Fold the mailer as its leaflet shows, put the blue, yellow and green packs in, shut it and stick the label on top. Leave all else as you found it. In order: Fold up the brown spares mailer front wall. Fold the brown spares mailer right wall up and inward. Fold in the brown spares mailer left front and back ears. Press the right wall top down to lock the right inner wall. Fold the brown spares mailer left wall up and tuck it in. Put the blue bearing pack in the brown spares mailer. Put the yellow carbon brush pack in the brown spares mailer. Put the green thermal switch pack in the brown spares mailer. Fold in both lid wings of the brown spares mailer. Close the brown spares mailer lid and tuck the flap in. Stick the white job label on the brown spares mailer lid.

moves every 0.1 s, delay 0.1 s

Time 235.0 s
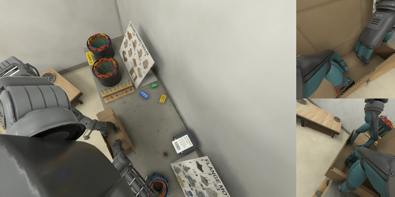C568 R449724246507599487450515585066t515507624i521589625m504587625r488588621e522643174 L431721274498594467406487468020t516470624i521435625m504435625r487434622e376596315 E555569

Rt500501500i501507500 Lt500502501
Rt500499500i500505500m500503501r500498500 L498499501
Rt500504500i500498500m500499500r500494500
Rt500509500i500494500m500497500 Lt500501500
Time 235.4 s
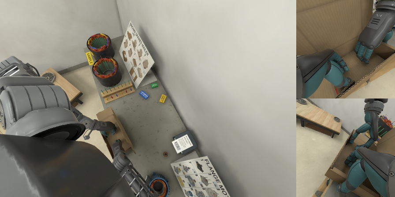C568 R449724246507599487450515586067t515506625i521589625m504587625r488587621e522643174 L431721274498594467406487469022t516472625i521435625m504435625r487434622e376596315 E555569

R502508498497500498500t500510500i500494500 L499500501
R502508498t500507500i500495501
Rt500503500i500497500m500499500
R502509498t500501500i500498500m500501500 L501497504501501500500t499507499i500495500m500495500r500495500
R502510498t500499500 L506489512503502499500
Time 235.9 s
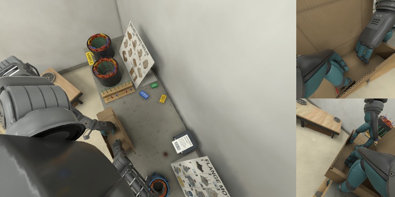C568 R449724246506599487450514586063t515508624i521588625m504585625r488582621e522643174 L431721275498594467406487469022t516472625i521435625m504435625r487434622e376595315 E555569

R502511498i500499500 L505479519506502497500t499507499
R503512497i500500501 L498467522509500495500e508472526
R503512497t500501501 L487468526509498495500e513468531
L480481535506498495500
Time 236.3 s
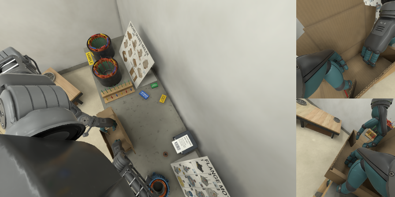C568 R449724246506599487450514586066t515504624i521587624m504584625r488582621e521643174 L432713281501597474405493470034t514479624i521430625m504430625r487429622e378588322 E555569

L476496542504499496500t501499501
L474504545502499496500t501497501
Rt501507501i500501501 L477509545501500497500
Rt501509501i500499501m500501501 L485514544501501498500t500498500
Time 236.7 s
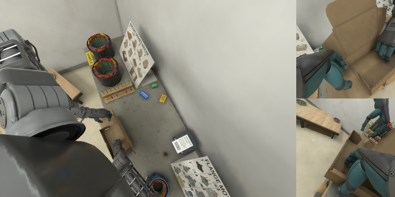C568 R449724246506599487450514586069t515501624i521586625m504585625r488582621e522643174 L424709297508598481406501467034t515479624i521430625m504430625r487429622e383580330 E555569

Rt501510500 L499521538501502500500
L516527526500504501500
L526526510499504502500
Rt500504501i501500500m500501500 L527516493
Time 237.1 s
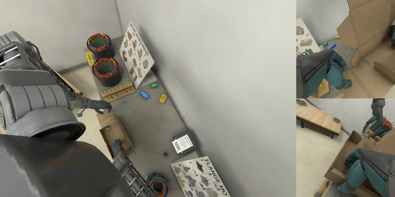C568 R449724246506599488450513586065t515505624i521586625m504585625r488582621e522643174 L423717312508598481404502471032t515477624i521430625m504430625r487429622e383584329 E555569

Rt500502501i500501500 L518507481501499499500
Rm500502500 L503503478502495495500
Rt500503501 L491502479503492493500
Ri500501501 L487501480503491492500
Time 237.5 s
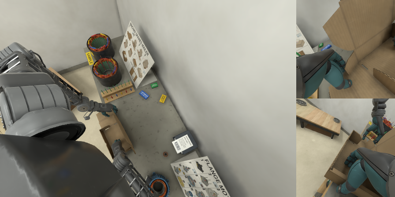C568 R449724246506599488450513586067t515503624i521586625m504585625r488582621e522643174 L430721307510598481405504470032t515477624i521430625m504430625r487429622e381591324 E555569

L490501477502494493500
L494502473500497494500
Rt501509500i500499500m500500501 L499501471499500494500i501501500
Rt501511500i500498500 L506500471498501495500
